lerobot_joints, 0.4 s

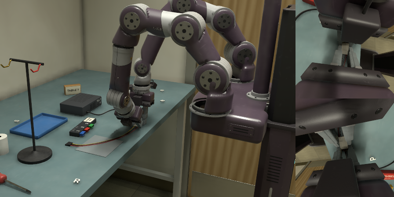R joints -33 35 23 98 6 22 -67, 383 32 13, -1 5 -100, 100 7 0, 22. L joints 7 32 39 102 81 46 9, 380 70 18, 5 -71 -70, -100 -7 0, 21. Torso joints 626. Base. Camera -202 1195 569, 41 -85 -33, -90 -44 3
{"right_j1.pos": -32.9, "right_j2.pos": 35.4, "right_j3.pos": 23.2, "right_j4.pos": 98.0, "right_j5.pos": 6.4, "right_j6.pos": 22.4, "right_j7.pos": -67.0, "right_grip.pos": 24, "left_j1.pos": 7.3, "left_j2.pos": 32.5, "left_j3.pos": 38.9, "left_j4.pos": 102.3, "left_j5.pos": 80.6, "left_j6.pos": 46.3, "left_j7.pos": 8.6, "left_grip.pos": 22, "t1.pos": 625.7, "forward.pos": 0.0, "left.pos": 0.0, "turn_left.pos": 0.0}

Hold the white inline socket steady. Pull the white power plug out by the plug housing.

{"right_j1.pos": -33.0, "right_j2.pos": 35.4, "right_j3.pos": 23.1, "right_j4.pos": 98.0, "right_j5.pos": 6.4, "right_j6.pos": 22.4, "right_j7.pos": -67.0, "right_grip.pos": 11, "left_j1.pos": 7.7, "left_j2.pos": 32.1, "left_j3.pos": 38.5, "left_j4.pos": 102.8, "left_j5.pos": 79.4, "left_j6.pos": 45.1, "left_j7.pos": 9.5, "left_grip.pos": 11, "t1.pos": 625.5, "forward.pos": 0.2, "left.pos": 0.0, "turn_left.pos": 0.0}
